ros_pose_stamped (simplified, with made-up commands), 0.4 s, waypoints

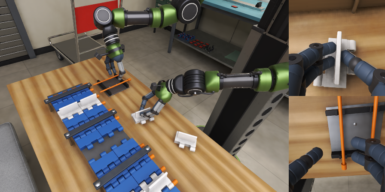R 564 -229 100, 0 0 -100, 28 -96 0, 39, tips 0 -29 145, 12 28 147, -12 28 147. L 514 -22 40, 71 4 -71, 6 -100 0, 4, tips 0 12 146, 12 -9 147, -12 -9 147. Base. Camera 742 414 581, -34 -65 -68, -91 40 7
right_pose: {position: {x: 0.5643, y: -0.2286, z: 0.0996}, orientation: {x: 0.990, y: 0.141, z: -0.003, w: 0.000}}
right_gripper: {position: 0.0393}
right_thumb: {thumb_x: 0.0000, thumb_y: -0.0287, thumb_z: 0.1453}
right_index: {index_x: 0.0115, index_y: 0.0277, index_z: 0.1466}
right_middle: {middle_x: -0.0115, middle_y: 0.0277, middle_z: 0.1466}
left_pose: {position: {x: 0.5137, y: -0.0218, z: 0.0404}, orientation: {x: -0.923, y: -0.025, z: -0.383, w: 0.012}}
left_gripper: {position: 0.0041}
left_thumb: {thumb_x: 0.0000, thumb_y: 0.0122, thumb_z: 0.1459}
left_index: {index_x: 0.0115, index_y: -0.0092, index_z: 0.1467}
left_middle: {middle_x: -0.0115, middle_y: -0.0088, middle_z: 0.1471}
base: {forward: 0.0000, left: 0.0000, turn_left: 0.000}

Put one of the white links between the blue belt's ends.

right_pose: {position: {x: 0.5643, y: -0.2284, z: 0.0997}, orientation: {x: 0.990, y: 0.141, z: -0.002, w: 0.001}}
right_gripper: {position: 0.0397}
right_thumb: {thumb_x: 0.0000, thumb_y: -0.0287, thumb_z: 0.1450}
right_index: {index_x: 0.0115, index_y: 0.0282, index_z: 0.1464}
right_middle: {middle_x: -0.0115, middle_y: 0.0282, middle_z: 0.1464}
left_pose: {position: {x: 0.5162, y: -0.0203, z: 0.0591}, orientation: {x: -0.923, y: -0.027, z: -0.383, w: 0.013}}
left_gripper: {position: 0.0000}
left_thumb: {thumb_x: 0.0000, thumb_y: -0.0008, thumb_z: 0.1399}
left_index: {index_x: 0.0115, index_y: -0.0002, index_z: 0.1432}
left_middle: {middle_x: -0.0115, middle_y: 0.0013, middle_z: 0.1427}
